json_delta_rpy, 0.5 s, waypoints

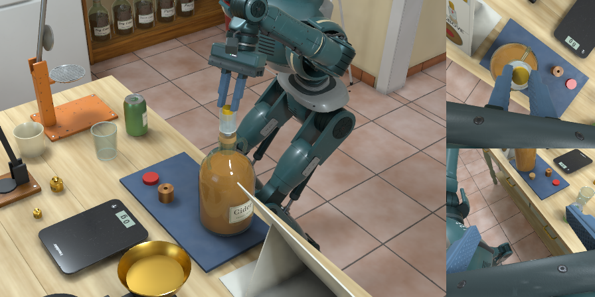R 255 -86 462, 28 77 -57, 96 -24 14, 110. L 507 519 349, 32 21 -92, 54 -84 -1, 21. Base. Camera 1032 1488 1054, -38 -71 -60, -89 46 1

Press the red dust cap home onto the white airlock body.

{"left": {"position": {"x": 0.0, "y": 0.0, "z": 0.1}, "grip": 0.33}, "base": {"forward": 0.1, "left": 0.1, "turn_left": 0.0}}
